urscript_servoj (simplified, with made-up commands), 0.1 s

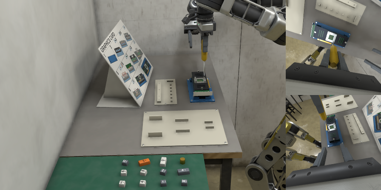R joints 83 15 -84 61 -54 80 100, 477 41 154, -37 60 -71, 85 53 0, 44. L joints 128 41 -122 116 -66 75 102, 381 161 193, 0 0 -100, 61 -79 -1, 22. Torso joints 431. Base. Camera -238 1463 722, 53 -71 -46, -82 -57 -7
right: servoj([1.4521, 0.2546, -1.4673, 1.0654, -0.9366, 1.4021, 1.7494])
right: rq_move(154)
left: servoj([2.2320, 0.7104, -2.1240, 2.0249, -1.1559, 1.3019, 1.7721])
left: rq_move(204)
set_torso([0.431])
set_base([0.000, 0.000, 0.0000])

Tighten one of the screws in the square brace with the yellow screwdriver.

right: servoj([1.4519, 0.2526, -1.4674, 1.0616, -0.9363, 1.4033, 1.7480])
left: servoj([2.1784, 0.7286, -2.0692, 2.0245, -1.1939, 1.3347, 1.3463])
left: rq_move(254)
set_base([0.000, 0.000, -0.0001])
